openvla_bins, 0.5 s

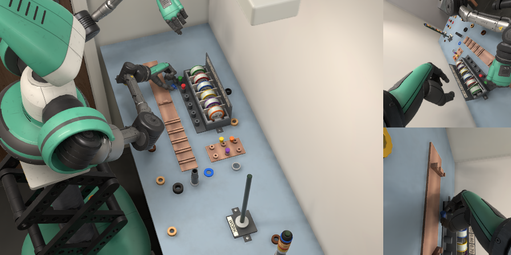R -74 -169 2020, 67 57 48, 35 -81 46, 10, tips 15 30 124, 15 65 125, 6 44 75, -10 40 66, -22 39 60. L -49 -352 1823, 39 45 80, -30 -76 57, 16, tips 15 -25 124, 15 -68 126, 6 -44 74, -10 -40 66, -21 -39 60. Base. Camera 1540, 0 -60 -80

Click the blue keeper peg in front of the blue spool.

128 129 130 128 128 128 12 128 132 128 128 124 128 128 128 128 128 128 128 128 128 128 128 128 128 128 128 128 41 128 128 128 128 128 128 128 128 128 128 128 128 128 128 128 128 128 128
